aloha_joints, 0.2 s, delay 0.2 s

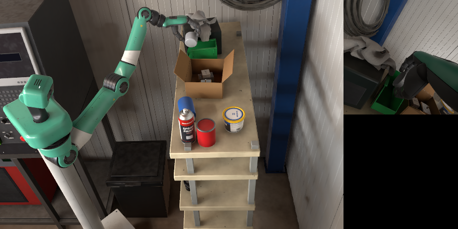R joints -103 98 37 -47 -88 35, 48 848 180, 29 33 -90, 60 67 43, 60, tips 22 21 153, 30 101 155, 6 102 154. Camera 1262 -193 1116, -60 42 -68, 65 75 -12
[-1.802, 1.714, 0.649, -0.814, -1.536, 0.614, 0.50, 0.022, 0.021, 0.153, 0.030, 0.101, 0.155, 0.006, 0.102, 0.154]

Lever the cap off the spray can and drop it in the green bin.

[-1.798, 1.695, 0.654, -0.810, -1.522, 0.621, 0.38, 0.022, 0.026, 0.153, 0.030, 0.100, 0.155, 0.007, 0.098, 0.154]
